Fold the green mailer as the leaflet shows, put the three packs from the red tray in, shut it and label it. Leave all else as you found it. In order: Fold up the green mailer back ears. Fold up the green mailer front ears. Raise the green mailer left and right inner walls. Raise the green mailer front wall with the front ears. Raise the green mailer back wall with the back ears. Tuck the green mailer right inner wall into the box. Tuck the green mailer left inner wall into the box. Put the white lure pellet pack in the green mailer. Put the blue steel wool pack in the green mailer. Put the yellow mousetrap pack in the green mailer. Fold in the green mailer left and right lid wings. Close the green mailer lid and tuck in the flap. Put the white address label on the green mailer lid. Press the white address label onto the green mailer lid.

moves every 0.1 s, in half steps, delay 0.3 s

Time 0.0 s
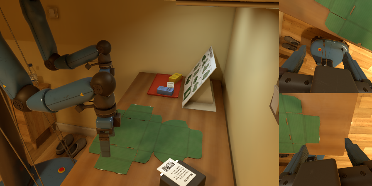C528 R469632400500600500498500400094e397599423 L452640519500600500498500400094e378606538

hold
B502503496
B507512486
B513524473
B520534461
B526542451
B530548443
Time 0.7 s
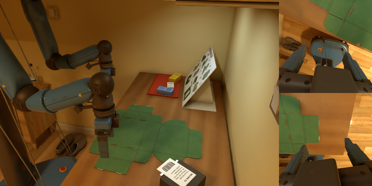C528 R468632399500600500495500400094e397599424 L454639518500600500495500400094e380606539

B532551439
B532551438
B531549441
B528544447
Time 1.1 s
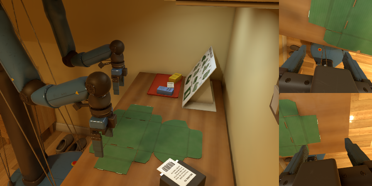C528 R465632399500600500479500402094e398599434 L470640519500600500480500402094e399606550

R499500498 B523537455
B517528465
B510518478
B504507491
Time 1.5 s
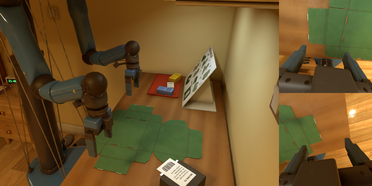C528 R463632399500600500462500407094e402599445 L488640516500600500463500407094e424606560

hold
hold
hold
hold
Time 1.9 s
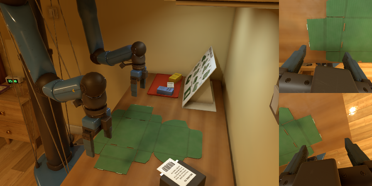C528 R462632399500600500457500410094e404599449 L494640515500600500458500409094e435606562

hold
hold
hold
hold
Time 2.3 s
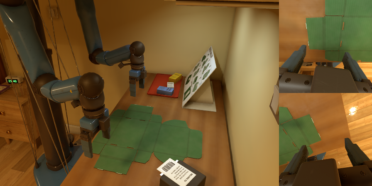C528 R461632398500600500457500410094e404599449 L493640514500600500458500409094e434606562

hold
R500490500e500490500 L500490500e500490500
R501476502e500476500 L501476502e500476500
R501468502e500468500 L501470502e500468500
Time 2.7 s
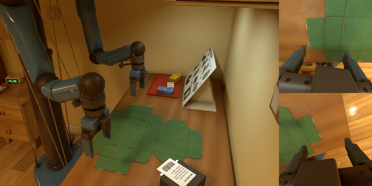C528 R461632399500600500457500410094e404599449 L493640514500600500458500409094e434606562

R498474501e500474500 L498476501e500474500
L497488500
hold
hold
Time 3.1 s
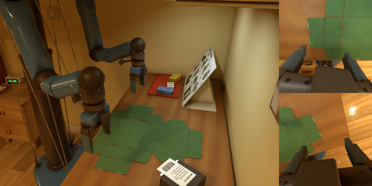C528 R461627399500600500457500410094e404595449 L494635514500600500458500409094e434602562

hold
hold
R524524517502496499460 L516518495498496501460
R549550532504494499460 L534540488496494501460
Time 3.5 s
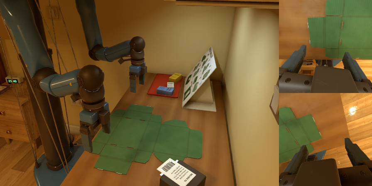C528 R461627399500600500457500410094e404593449 L493634514500600500458500409094e434600562

R567568541504492499460 L549554484496492501460
R576574547503490497500 L559562481496490501500
R579580550505488496462 L562568478496488501460
R579580550506488498500 L559568478493488501468
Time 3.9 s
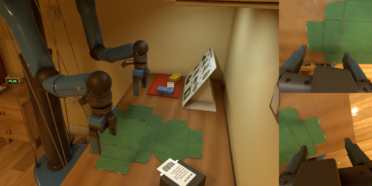C528 R468634403500600502460502408090e406593450 L498640512499600498461498408094e436600561

R576576549505490496500 L555562479493488501500
R572570547505490496500 L550554483494490499500
R560560539503492497500 L540544486497492500500
R545544528503494497500 L530534489497494500500
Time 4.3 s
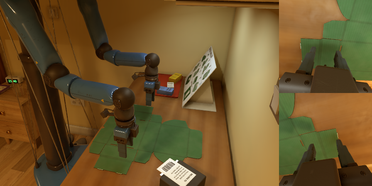C528 R486652414501600506469506405054e415589451 L511655508497600494469494405045e445597556

R525524516 L516516495
R508504504500498497500 L504502499
hold
hold
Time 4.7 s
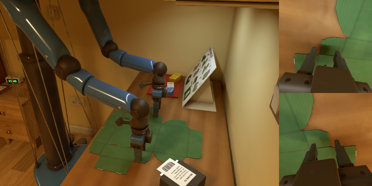C528 R497664422501600509474509404045e427581450 L519664505497600492474492404046e454593552

hold
hold
R504524505 L501524494
R505544509 L500544490
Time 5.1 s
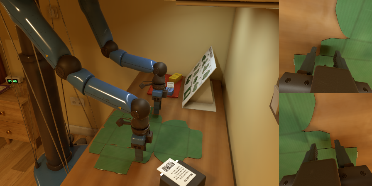C528 R497664422502600509475509404045e428580450 L519664504498600492474491404046e454593552

R503538507 L499538493
R503522503 L500522497
R498508501
R498504501 L498504501
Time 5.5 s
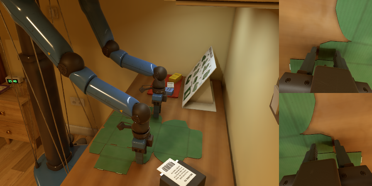C528 R498670423502600509475509404045e431577449 L519670503497600492474492404046e456592550

hold
hold
R501504507 L498502494
R500502513 L496502488
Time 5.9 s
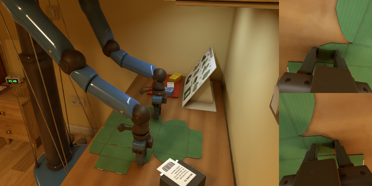C528 R498672423502600508475509404045e434575448 L519672503498600492474492404045e456591550

R500500513 L496500488
R501498507 L498498491
R502492506 L498490491
R501482507 L498482491
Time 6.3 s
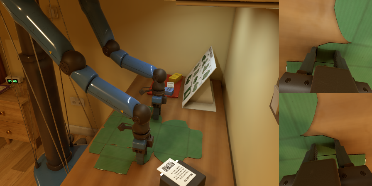C528 R499672424502600508475508404045e433576449 L519672502498600492474492404046e456591549

R500476510 L497474490
R501474514 L496472485
R504472520 L495470481
R504476520 L494474479
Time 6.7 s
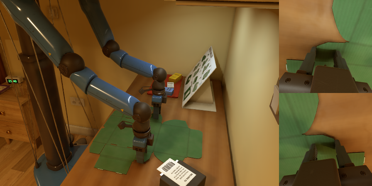C528 R499669425502600508474508404046e431578450 L519670502498600493474493404047e456592549

R500496503 L497492497
R495518484 L504516517
R496534480 L505534519
R498538488 L505538509
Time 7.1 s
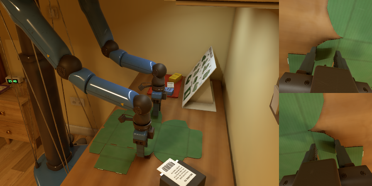C528 R499663427502600507474507404046e428581453 L518664500498600493474493404047e455592549

R500524503 L499524496
R503504513 L496506488
R503486516 L494486487
R503474516 L496474485
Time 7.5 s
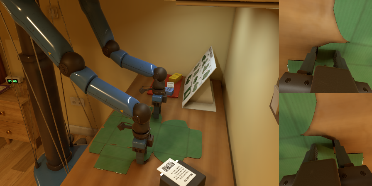C528 R498671424502600509475509404045e432577449 L519671502497600492474492404046e456592550

R502472522 L494468479
R504472525 L493470475
R507476531 L492474471
R506480533 L491478466
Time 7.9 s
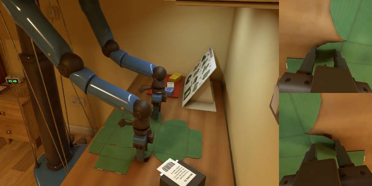C528 R499667426502600508474508404046e430579451 L519667501498600493474493404047e456591549

R507484531 L492482468
R507484528 L495482471496500501500
R506488526509500498500 L493486472491500502500
R507490528515500496500 L491490473485500504500
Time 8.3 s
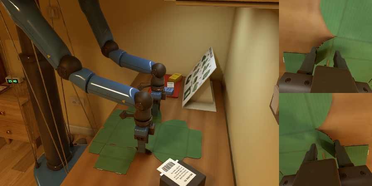C528 R500661432502600508475508404045e427583455 L517662495498600493474492404046e455591547

R508490529517500496500 L491492469481500505500
R508490532519500495500 L492492468481500505500
R509492534519500495500 L492492468483500504500
R508496532517500496500 L492496468483500504500
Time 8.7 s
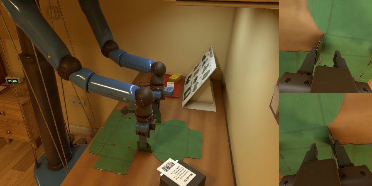C528 R502659438504599515475516405045e427583456 L515659489496599485475484405046e455591546

R508502532515500496500 L491502466484500505500
R508510532513500497500 L492510468485500504500
R505518529509500498500 L492516471
R504522525 L493522475
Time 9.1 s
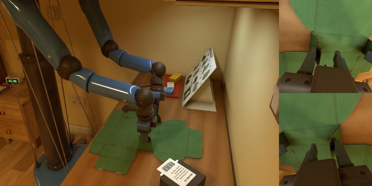C528 R504658444507596527475528407045e427583456 L514658482493596473475472407046e455591546

R505526522 L494526479
R505524516 L496526485
R502522509 L497522493
R500518503 L499518498
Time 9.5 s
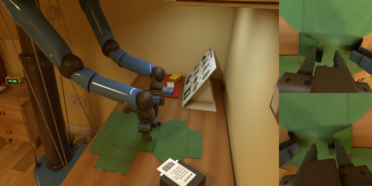C528 R505662451508594533476534409045e429582456 L512662475491594467476466409046e456590544

R498510501
hold
L500500500
hold
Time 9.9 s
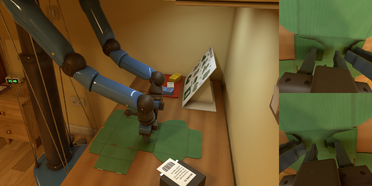C528 R506667453508594533476534409045e431580457 L511667474491594467476466409045e458588542

hold
R499466496496500501500 L501466504504500499500
R491436492491500502500 L494434512509500498500
R457442485487500503500 L469440535512500496500
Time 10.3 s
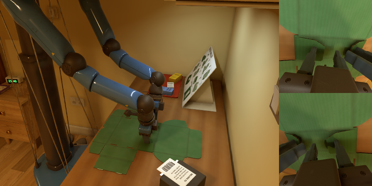C528 R506667453509594533476534409045e431580457 L511667474491594467476466409045e458588542

R421462476485500504500 L442464559515500496500
R396484470485500504500 L424484574516500497500
R384504468485500504500 L414504585514500499500
R376518464488500504500 L409520591513500497500
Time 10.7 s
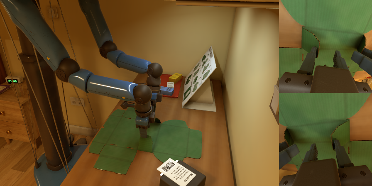C528 R500656450507596526475527407045e423587460 L508656479494596474475473407046e453592545

R375526462490500503500 L408526593512500498500
R380528466491500505500 L409528588510500500500
R387528468491500505500 L416528583512500498500
R405522471491500502500 L431522571509500498500
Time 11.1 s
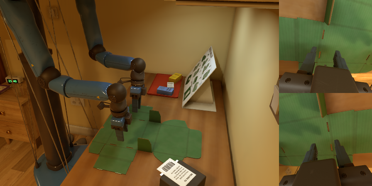C528 R478657444505598517475518405045e401598464 L492657495496598483475482405046e435600560

R426518478494500502500 L447516556506500498500
R455512485495500504500 L467510532
R482504494 L489506512
L501502502501500502500
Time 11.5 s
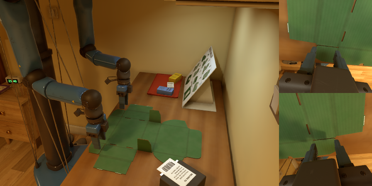C528 R454662437504599510474511404045e383602471 L474662514498599490475490404046e418602575

hold
hold
R497508503 L496508498
R495522507 L492520496
